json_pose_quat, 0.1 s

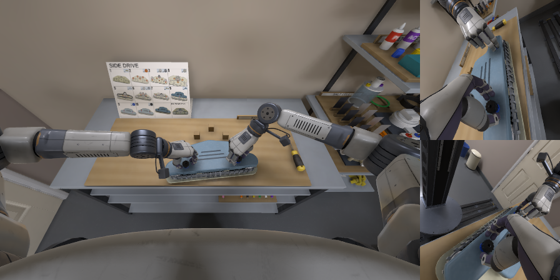R 430 -120 110, -1 0 -100, -51 86 0, 34, tips 15 22 124, 23 71 125, 7 72 125, -10 40 66, -22 39 59. L 407 96 109, -1 1 -100, -49 87 1, 35, tips 15 -22 124, 24 -72 126, 6 -72 126, -10 -41 66, -21 -39 60. Base. Head 0 54. Camera 122 1 674, 58 0 -81, 0 -100 0
{"right": {"position": [0.430, -0.120, 0.110], "rotation": [0.003, 0.262, -0.965, 0.000], "gripper": 0.034, "thumb": [0.015, 0.022, 0.124], "index": [0.023, 0.071, 0.125], "middle": [0.007, 0.072, 0.125], "ring": [-0.010, 0.040, 0.066], "little": [-0.022, 0.039, 0.059]}, "left": {"position": [0.407, 0.096, 0.109], "rotation": [0.003, 0.255, -0.967, -0.006], "gripper": 0.035, "thumb": [0.015, -0.022, 0.124], "index": [0.024, -0.072, 0.126], "middle": [0.006, -0.072, 0.126], "ring": [-0.010, -0.041, 0.066], "little": [-0.021, -0.039, 0.060]}, "base": [0.000, 0.000, 0.000], "head": [-0.001, 0.951]}

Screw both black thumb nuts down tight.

{"right": {"position": [0.432, -0.121, 0.110], "rotation": [0.003, 0.453, -0.892, 0.000], "ring": [-0.010, 0.040, 0.065], "little": [-0.021, 0.039, 0.059]}, "left": {"position": [0.409, 0.096, 0.110], "rotation": [0.000, 0.451, -0.893, -0.004], "gripper": 0.034, "thumb": [0.016, -0.022, 0.124], "index": [0.024, -0.072, 0.125]}, "head": [-0.003, 0.950]}
